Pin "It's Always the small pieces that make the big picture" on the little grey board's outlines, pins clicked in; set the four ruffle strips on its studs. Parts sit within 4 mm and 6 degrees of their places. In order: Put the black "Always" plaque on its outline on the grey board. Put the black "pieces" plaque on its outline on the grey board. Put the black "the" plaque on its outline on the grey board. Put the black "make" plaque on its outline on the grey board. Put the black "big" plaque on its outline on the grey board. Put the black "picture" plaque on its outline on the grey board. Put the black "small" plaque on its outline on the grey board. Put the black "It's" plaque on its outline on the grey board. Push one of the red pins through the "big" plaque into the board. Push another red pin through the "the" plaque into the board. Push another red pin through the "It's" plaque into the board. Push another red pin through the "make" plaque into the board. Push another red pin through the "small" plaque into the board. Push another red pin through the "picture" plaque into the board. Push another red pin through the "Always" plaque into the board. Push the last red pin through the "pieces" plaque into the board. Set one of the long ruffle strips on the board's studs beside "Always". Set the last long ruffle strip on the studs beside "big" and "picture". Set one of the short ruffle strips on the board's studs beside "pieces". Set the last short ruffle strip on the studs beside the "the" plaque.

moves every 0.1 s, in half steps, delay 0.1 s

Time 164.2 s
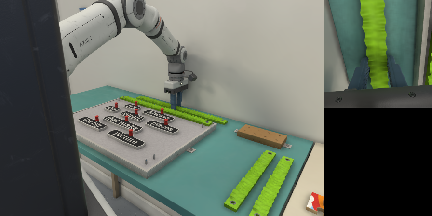C522 R514596492500600499435500424029e475495419

R458436453
R439446433
R431466424499502502500
R426482419
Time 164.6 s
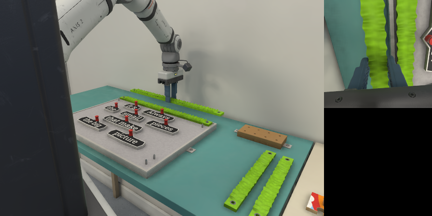C522 R506584483501600500435500424029e469479411

R424488420
R422492419
R425498418
R425500418
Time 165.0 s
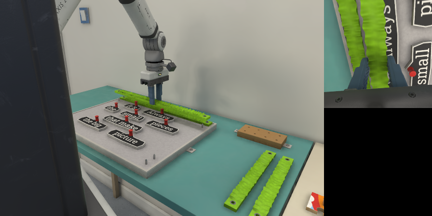C522 R490582466500600500435500424029e460463401

R423500417
R423500417
R425500418
R425500418500502500500
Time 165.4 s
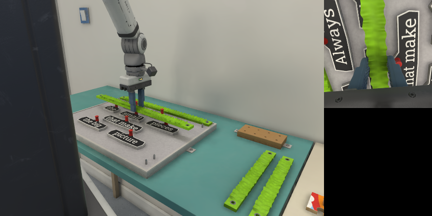C522 R474582448500600500435500424029e452452391

R425500418
R425500418
R425504421
R432510429
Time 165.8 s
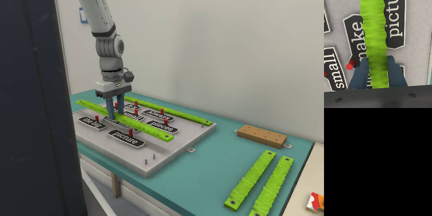C522 R458582430501600500434501425029e444445381

R442518440
R463522460
R481522480
R493514492
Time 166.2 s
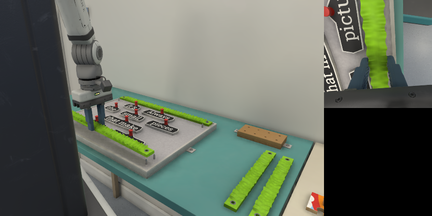C522 R447585417501600500434500425029e438443377

R498506496
R500500500
hold
hold
